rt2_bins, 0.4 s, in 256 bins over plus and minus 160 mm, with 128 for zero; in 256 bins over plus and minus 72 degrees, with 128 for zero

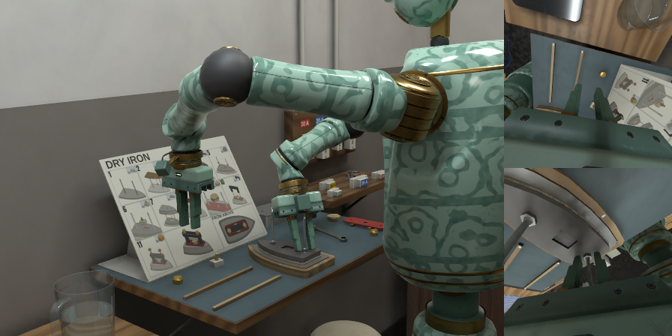R 334 59 53, -31 26 -92, -65 -76 1, 23. L 496 282 152, -1 0 -100, 98 -18 -1, 24. Base. Camera -249 1285 525, 49 -84 -21, -87 -50 -3

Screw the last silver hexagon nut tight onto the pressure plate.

0 129 129 128 129 127 168 201 128 128 128 128 128 128 199 128 128 128
